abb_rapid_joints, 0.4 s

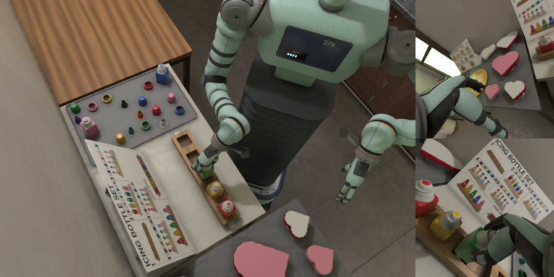R joints 10 9 -22 116 24 -130 106, 405 -198 110, 1 1 -100, 74 -67 0, 39, tips 12 14 104, 17 64 105, 3 65 105. L joints 71 79 -80 143 68 -87 117, 374 210 245, 0 0 -100, -100 0 0, 81, tips 13 10 103, 18 -89 104, 3 -90 105. Torso joints 344. Base. Camera 800 -135 1137, -44 -8 -90, -31 95 7
T_ROB_R: MoveAbsJ [10.2,9.0,-22.2,116.5,23.9,-129.9,106.3], vmax, fine, tool0;
T_ROB_R: g_MoveTo 38.6;
T_ROB_R: Set_thumb [12.4,13.6,104.3];
T_ROB_R: Set_index [17.3,64.5,105.0];
T_ROB_R: Set_middle [3.1,65.2,105.0];
T_ROB_L: MoveAbsJ [71.4,78.5,-79.9,143.0,67.5,-87.2,116.9], vmax, fine, tool0;
T_ROB_L: g_MoveTo 80.6;
T_ROB_L: Set_thumb [12.7,10.3,103.3];
T_ROB_L: Set_index [17.8,-89.1,104.3];
T_ROB_L: Set_middle [3.4,-89.6,105.2];
Set_torso [343.6];
Set_base [0.0,0.0,0.0];

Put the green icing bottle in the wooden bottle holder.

T_ROB_R: MoveAbsJ [10.2,13.1,-25.3,113.6,24.6,-125.7,109.4], vmax, fine, tool0;
T_ROB_R: g_MoveTo 24.2;
T_ROB_R: Set_thumb [13.7,34.3,99.5];
T_ROB_R: Set_index [17.0,50.2,102.1];
T_ROB_R: Set_middle [3.4,57.3,103.3];
T_ROB_L: MoveAbsJ [71.5,78.6,-79.8,143.0,67.6,-87.2,116.9], vmax, fine, tool0;
Set_base [0.2,0.1,0.0];
